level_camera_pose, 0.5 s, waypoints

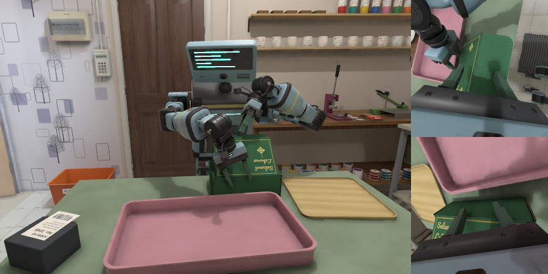R 116 387 842, 37 93 3, -93 37 -7, 60. L 134 251 992, -46 82 -35, -7 36 93, 68. Base. Camera 472, 0 27 96, 100 1 0
R529597460537593503407537493060 L533563498454582465493536593068 B500500500

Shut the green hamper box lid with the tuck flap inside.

R529599462537593503407537494060 L533571498455578457493545589068 B501500500
